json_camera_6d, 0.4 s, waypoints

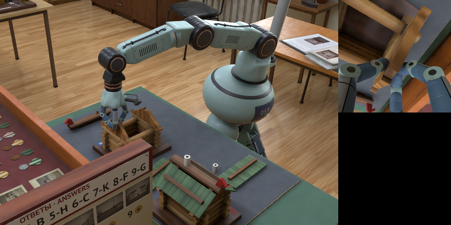R -195 46 1466, -3 86 51, -74 32 -59, 9, tips 0 -18 147, 7 7 143, -7 7 144. Base. Camera 965, 2 -85 -53
{"arm": {"position": [-0.195, 0.046, 1.466], "rotation": [0.668, 0.397, -0.629, -0.743, 0.318, -0.588], "gripper": 0.009, "thumb": [0.000, -0.018, 0.147], "index": [0.007, 0.007, 0.143], "middle": [-0.007, 0.007, 0.144]}, "base": [0.000, 0.000, 0.000]}

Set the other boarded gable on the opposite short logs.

{"arm": {"position": [-0.195, 0.041, 1.463], "rotation": [0.668, 0.396, -0.630, -0.743, 0.319, -0.588], "gripper": 0.000, "thumb": [0.000, -0.008, 0.142], "index": [0.003, 0.001, 0.140], "middle": [-0.004, 0.000, 0.141]}, "base": [0.000, 0.000, 0.000]}
